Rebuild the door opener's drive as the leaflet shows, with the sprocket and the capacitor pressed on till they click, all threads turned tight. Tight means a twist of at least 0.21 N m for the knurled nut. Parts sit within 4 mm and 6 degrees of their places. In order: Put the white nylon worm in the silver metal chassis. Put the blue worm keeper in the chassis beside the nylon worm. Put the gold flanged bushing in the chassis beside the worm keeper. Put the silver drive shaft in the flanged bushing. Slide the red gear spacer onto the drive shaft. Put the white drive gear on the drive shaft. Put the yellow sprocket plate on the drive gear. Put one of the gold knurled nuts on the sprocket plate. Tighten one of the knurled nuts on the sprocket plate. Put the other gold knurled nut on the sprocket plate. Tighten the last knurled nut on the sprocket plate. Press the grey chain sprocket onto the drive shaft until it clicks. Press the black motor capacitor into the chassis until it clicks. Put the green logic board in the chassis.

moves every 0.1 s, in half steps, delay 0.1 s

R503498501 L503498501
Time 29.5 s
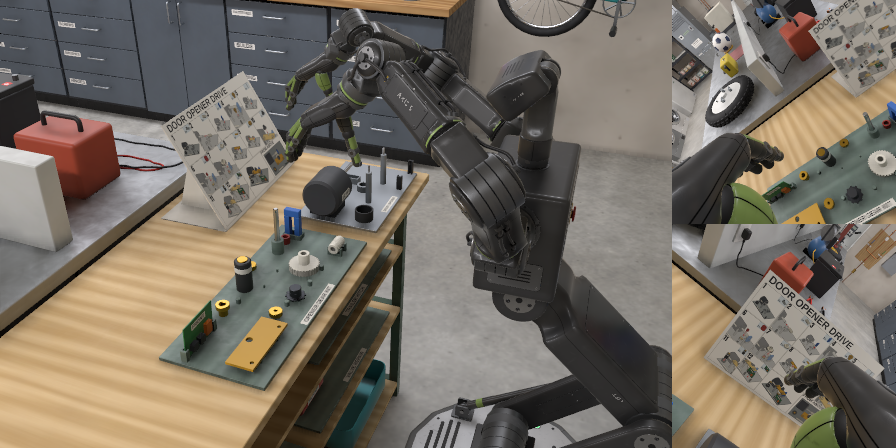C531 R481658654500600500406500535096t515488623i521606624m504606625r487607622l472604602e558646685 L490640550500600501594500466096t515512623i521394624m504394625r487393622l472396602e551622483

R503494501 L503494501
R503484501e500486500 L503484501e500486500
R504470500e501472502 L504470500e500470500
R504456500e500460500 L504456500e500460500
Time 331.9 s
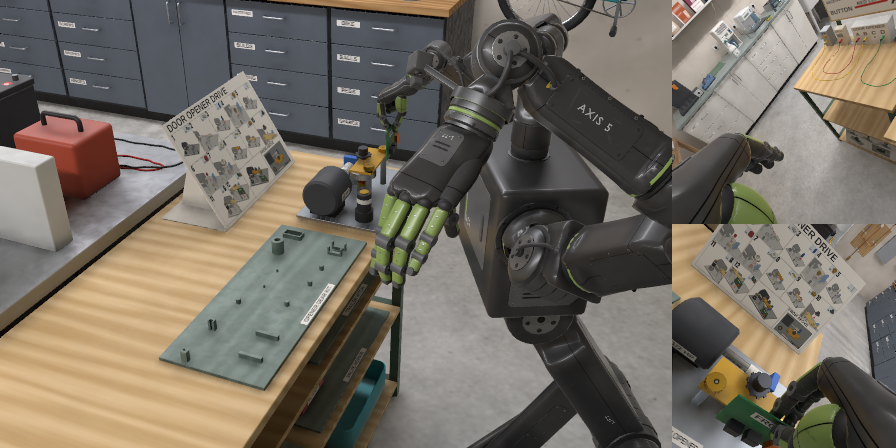C531 R534683683506600504407504538000t514542624i523553626m505554625r490542556l478542551e608674641 L518605417500600500574500568096t515512623i521394624m504394625r487393622l472396602e596597410

R541556564
R525554541
R512544521e500518490
R503524505
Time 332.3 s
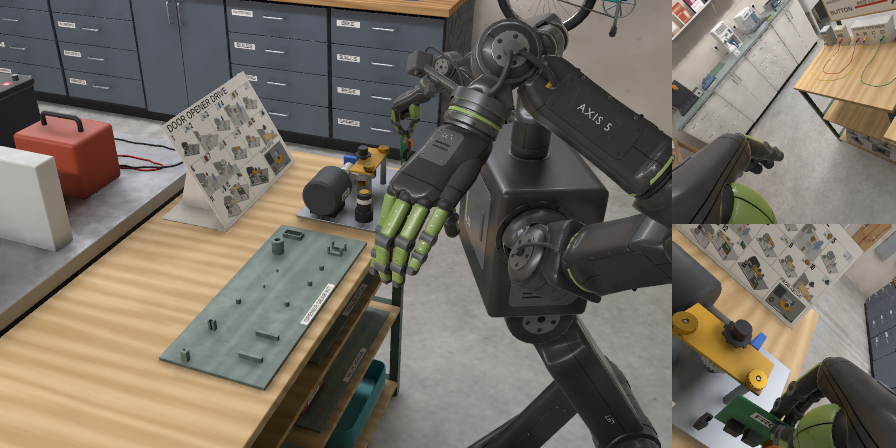C531 R544695697506600505407504537000t514542624i523553626m505554625r490542556l478542551e610676639 L518605417500600500574500568096t515512623i521394624m504394625r487393622l472396602e596597410

R499506498
hold
hold
hold
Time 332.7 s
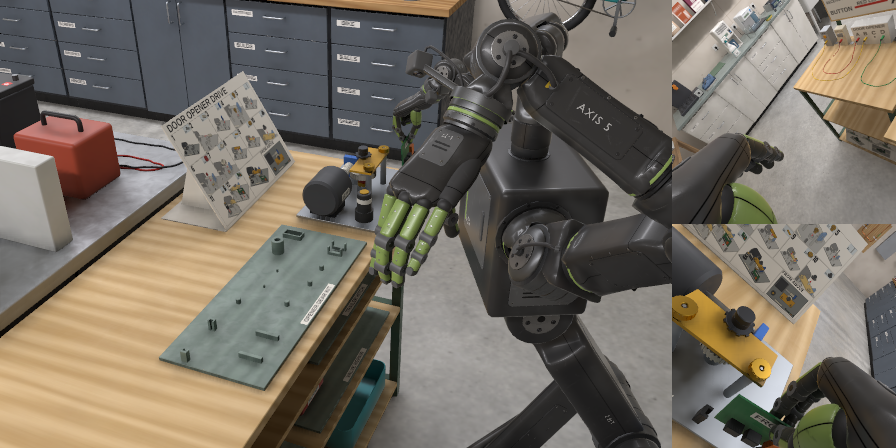C531 R544698698506600505407504537000t514542624i523553626m505554625r490542556l478542551e610678638 L518605417500600500573500568096t515512623i521394624m504394625r487393622l472396602e596597410

hold
R496498498
R495498496t502522491i497487495r500501499
R495496496
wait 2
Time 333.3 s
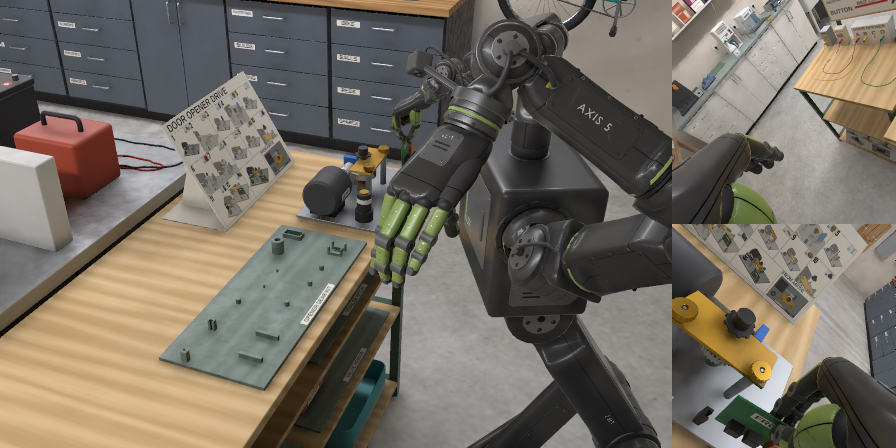C531 R544698698506600505407504538000t514541624i522553626m505554625r490543556l478542551e610678638 L518605417500600500574500568096t515512623i521394624m504394625r487393622l472396602e596597410

hold
R498500497498502501500
R497502495498504504500
R497504492499506506500
R498506494499506506500
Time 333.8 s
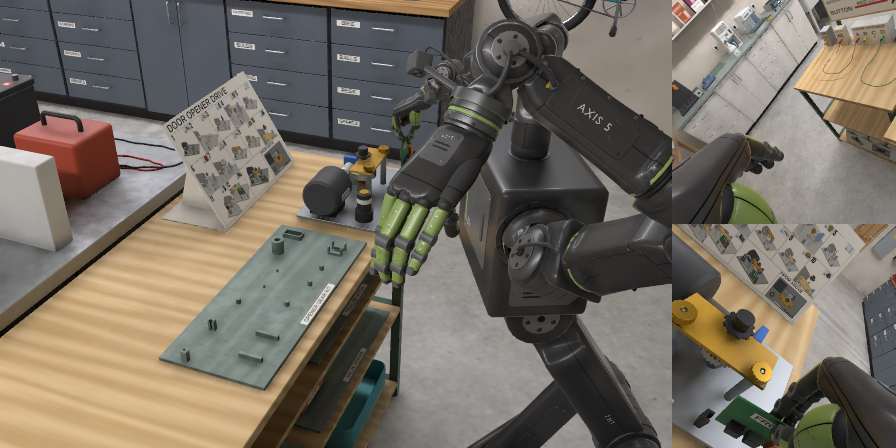C531 R544699697505600504408503539000t514541624i522553626m505554625r490543556l478542551e610678638 L518605417500600500574500568096t515512623i521394624m504394625r487393622l472396602e596597410

R498506494
R498506497
R497506499
R497506499
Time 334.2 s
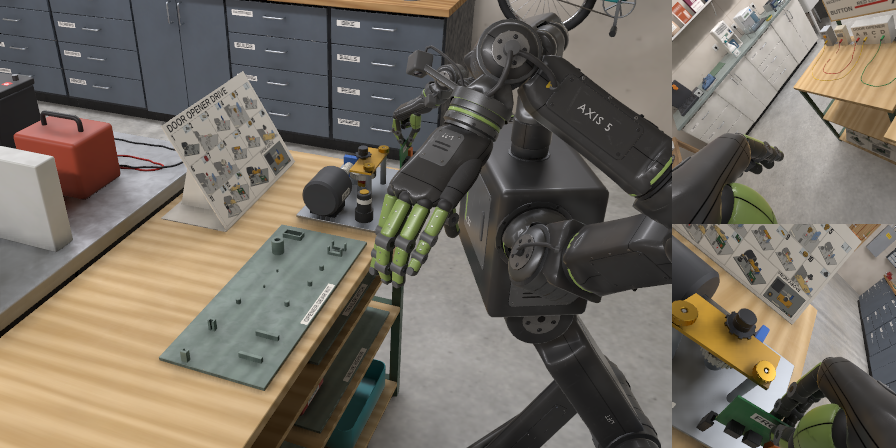C531 R544700697503600504409501541000t514541624i522553626m505554625r490543556l478542551e611680636 L518605417500600500574500568096t515512623i521394624m504394625r487393622l472396602e596597410

R498504497
R498504497
R497502495
R495502493
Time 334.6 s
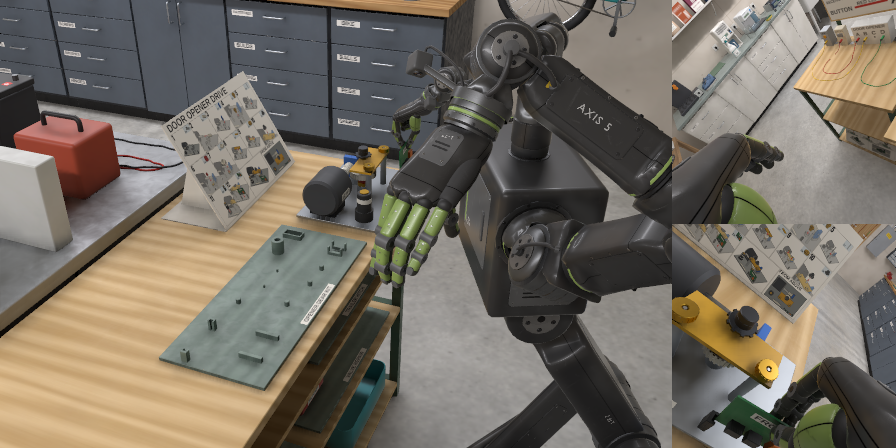C531 R543702697503600504409501541000t514541624i522553626m505554625r490543556l478542551e611680636 L518605417500600500573500568096t515512623i521394624m504394625r487393622l472396602e596597410

R495502493
R498504497
R499506498498500501500
R500508500496500501500
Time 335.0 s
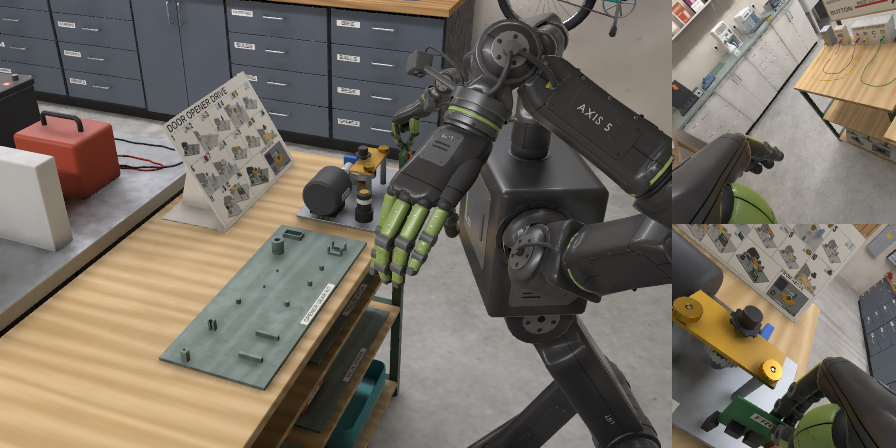C531 R543703696503600504409501541000t514541624i522553626m505554625r490543556l478542551e611681635 L518605417500600500573500568096t515512623i521394624m504394625r487393622l472396602e596597410

R499508503496500501500
R498506501
R498504501498500501500
R499504503497502502500
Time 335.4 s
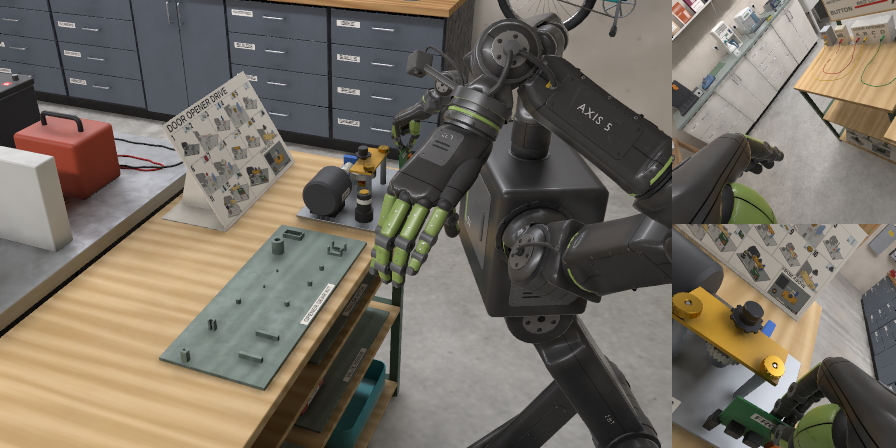C531 R543705696502600501409501541000t513541624i522553626m505554625r490543556l478542551e611681635 L518605417500600500574500568096t515512623i521394624m504394625r487393622l472396602e596597410

R499506503497500502500
R498506501497500502500
R498506501
R499506503497500499500
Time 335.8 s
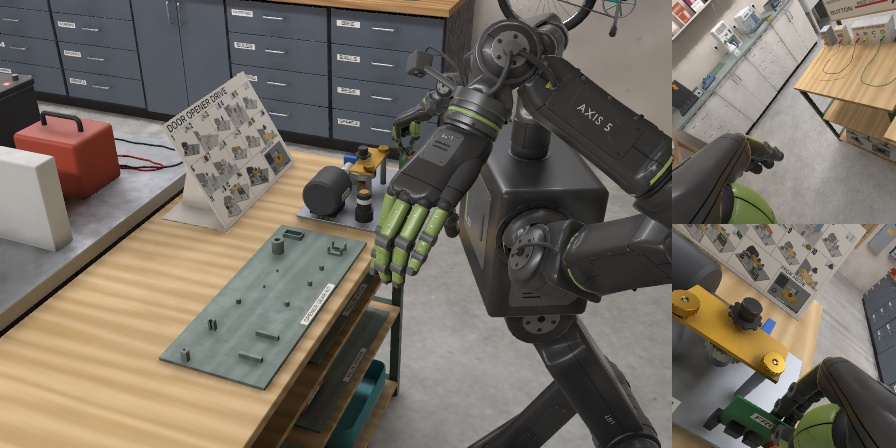C531 R544707697500600498409501542000t514541624i522553626m505554625r490543556l478542551e610682635 L518605417500600500573500568096t515512623i521394624m504394625r487393622l472396602e596597410

R500508500497500499500
R499508498
R499508498
R499508498
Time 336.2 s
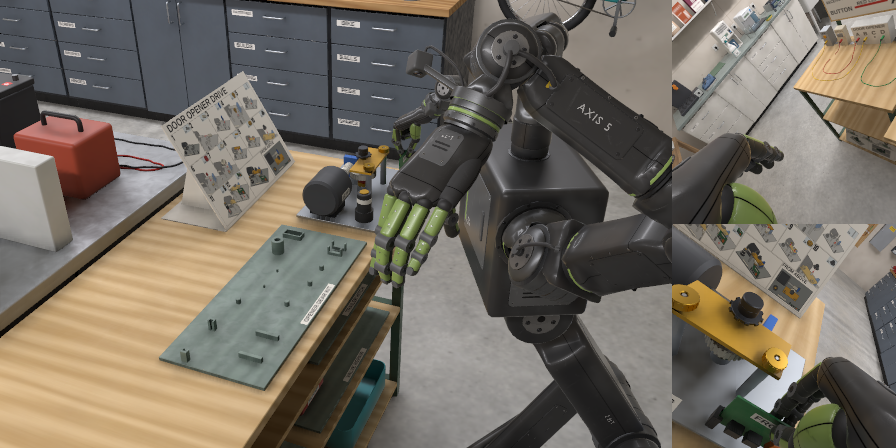C531 R544709697500600497409501541000t514541624i522553626m505554625r490543556l478542551e610682635 L518605417500600500574500568096t515512623i521394624m504394625r487393622l472396602e596597410

R499508498
R497508499e496510498
R497508499
R499508498i498486494m500492496
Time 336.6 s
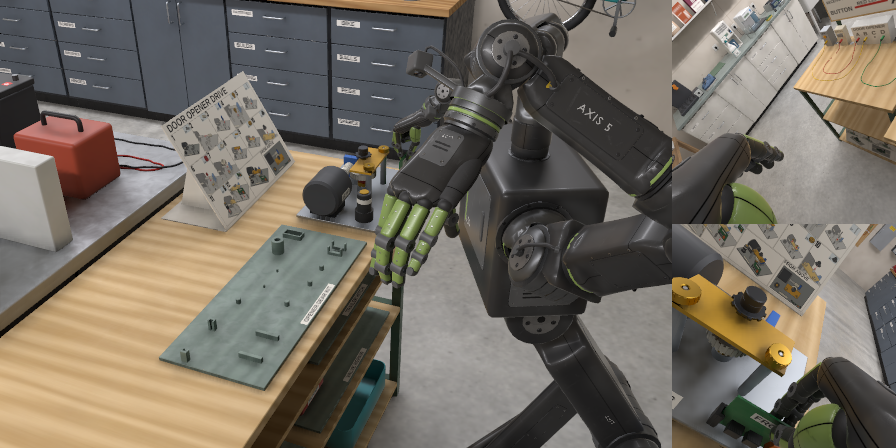C531 R544711697500600497409502542000t514541624i522553626m505554625r490543556l478542551e609684635 L518605417500600500573500568096t515512623i521394624m504394625r487393622l472396602e596597410

hold
R497500499
hold
hold
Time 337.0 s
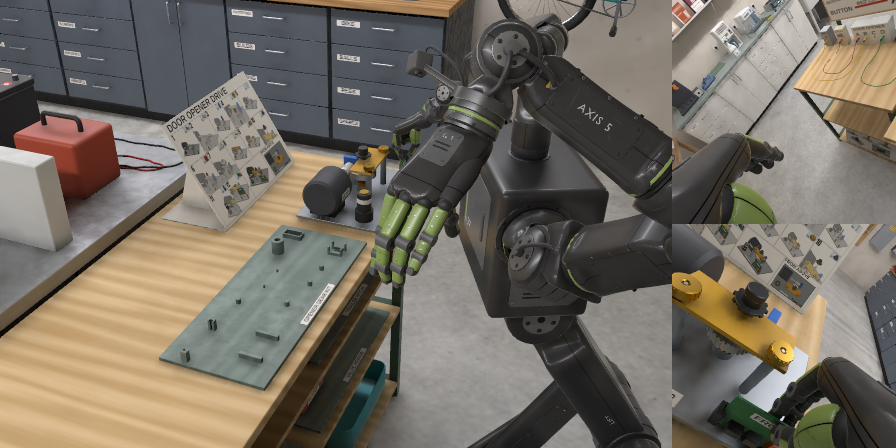C531 R544712697500600497409501542000t514541624i524553626m505554625r490543556l478542551e609684634 L518605417500600500573500568096t515512623i521394624m504394625r487393622l472396602e596597410

Rt502520492i497488495m500493497
R499498498500498500500t501509497i499495498m500497499
Rt500499500i500501500m500501500
Rt500498500i500503500m500503500
Rt500496500i500504500m500504500
R497498499t500493500i500508500m500507500r500499502l500499501
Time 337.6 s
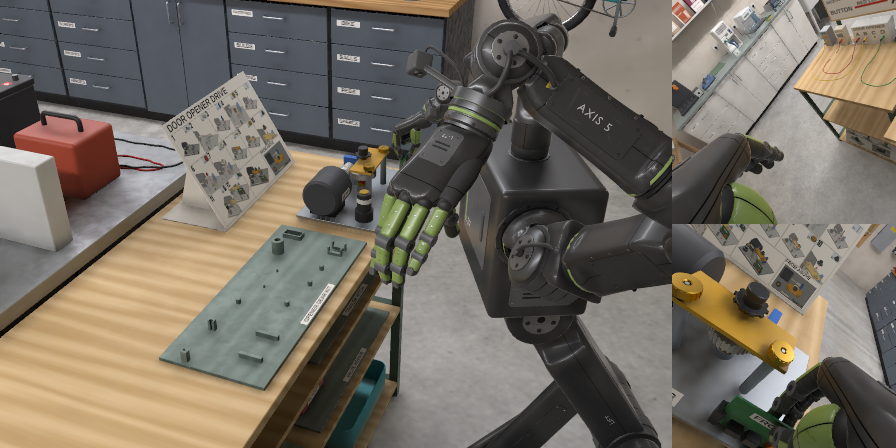C531 R544712697500600497409501541001t514539625i525555626m505556625r490543556l478542551e609684635 L518605417500600500573500568096t515512623i521394624m504394625r487393622l472396602e596597410

Ri499505500m500504500r500498506l500499503
Rt501497499m501501500r500499505l500499503
R499494498t501495499i499504499m501503500r500499503l501499505
R498480497t501491500i500509499m501508500r500500502
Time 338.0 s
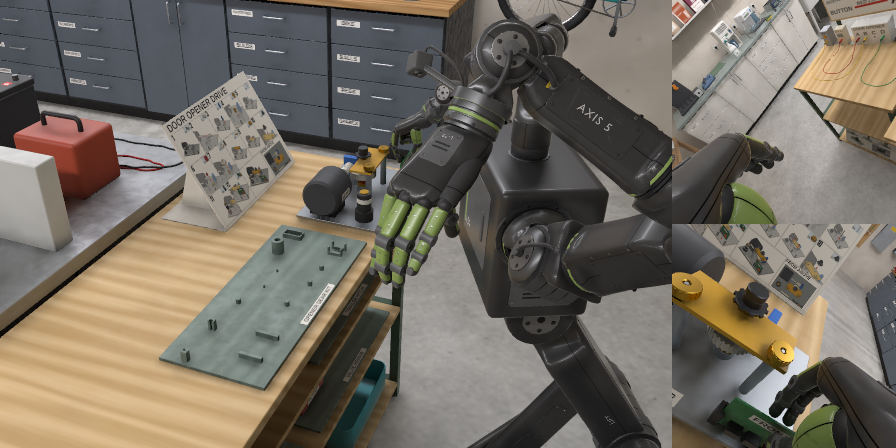C531 R544712697500600497409501541013t514533624i524561626m506561625r490541560l478541554e609684635 L518605417500600500573500568096t515512623i521394624m504394625r487393622l472396602e596597410

R498460497i500508500m500508500r500500502l500500503
R499440498r500500502l500500502
R499424498r500500502
R498410497500498500500r500500502e490468524
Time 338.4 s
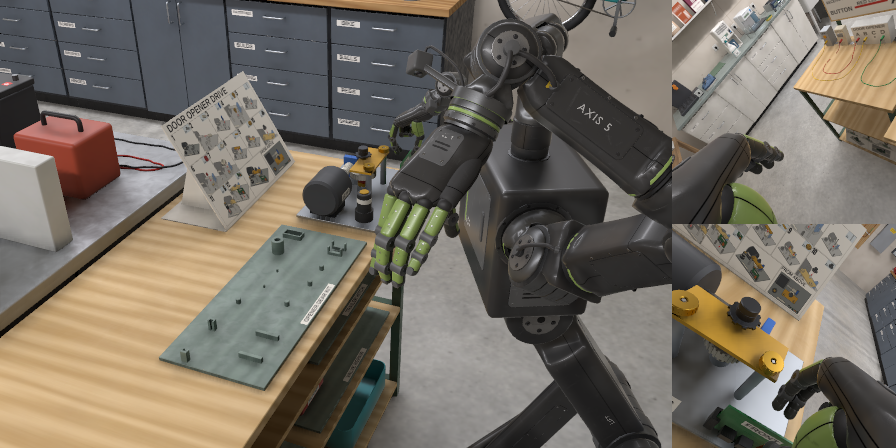C531 R544705697500600497409501541029t515525624i524569625m506569625r490541563l478540558e610681636 L518605417500600500573500568096t515512623i521394624m504394625r487393622l472396602e596597410

R499402498l500499501e486466526
R499410498r500499501e486464526
R498424497r500499501
R498442497
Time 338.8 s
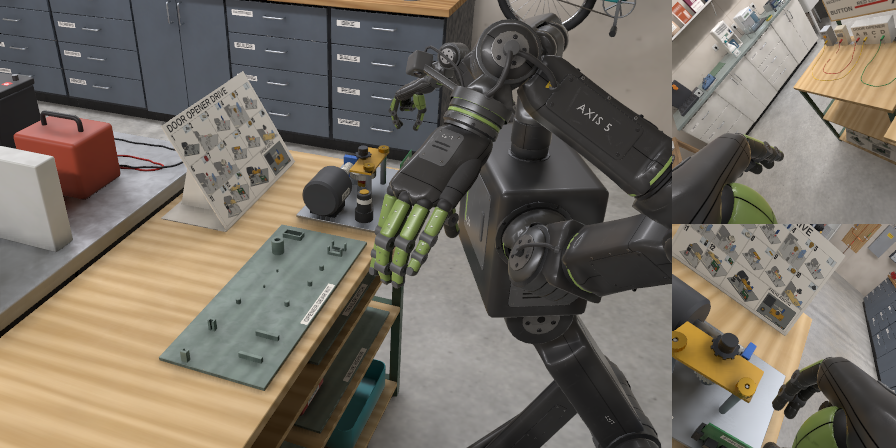C531 R544685697500600497409501540030t515524624i524569626m506569625r490541565l478539559e607674642 L518605417500600500573500568096t515512623i521394624m504394625r487393622l472396602e596597410

R499462498l501500500
R497478499
hold
hold
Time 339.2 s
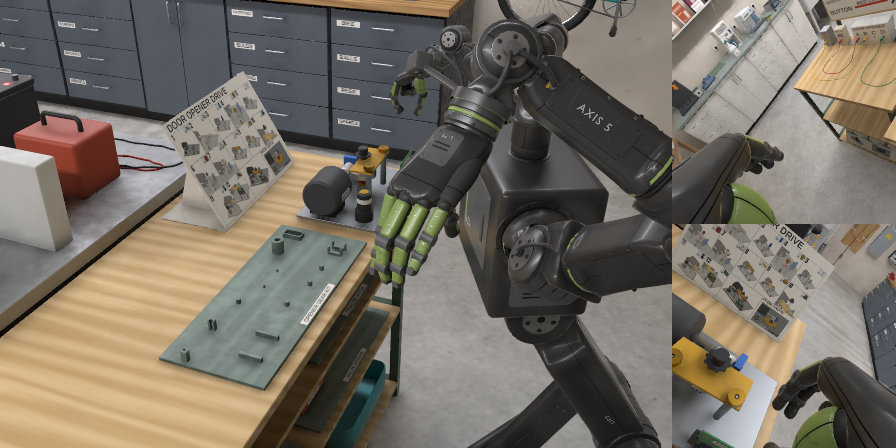C531 R544676697500600497409501541030t515524624i524569626m506569625r490540566l479539559e606669644 L518605417500600500573500568096t515512623i521394624m504394625r487393622l472396602e596597410

hold
hold
hold
hold
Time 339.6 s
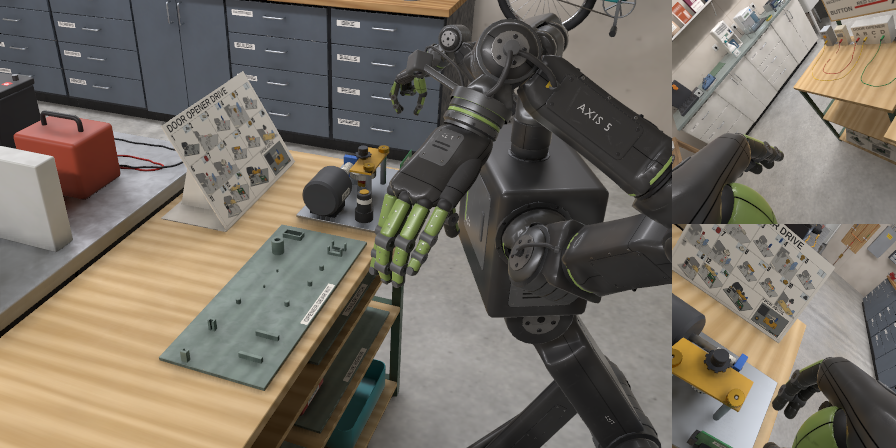C531 R544676697500600497409501540030t515524624i524569626m506569625r490540566l479539559e606669644 L518605417500600500573500568096t515512623i521394624m504394625r487393622l472396602e596597410

hold
hold
hold
hold
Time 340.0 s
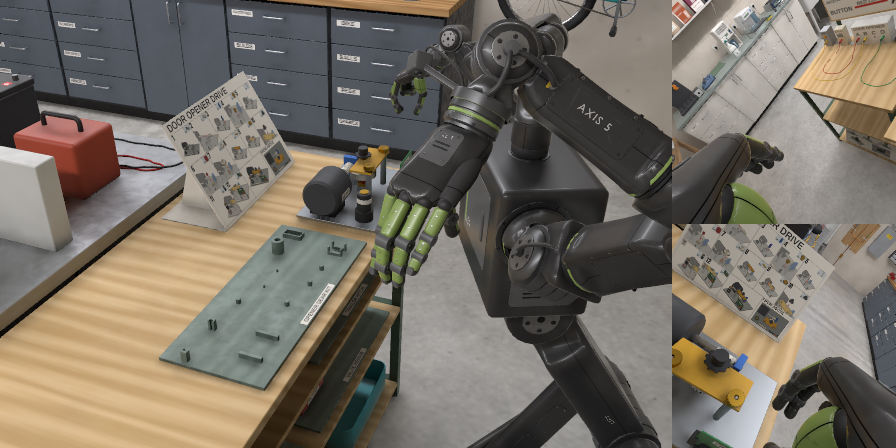C531 R544677697500600497409501540030t515524624i524569626m506569625r490540566l479539559e606669644 L518605417500600500573500568096t515512623i521394624m504394625r487393622l472396602e596597410

done
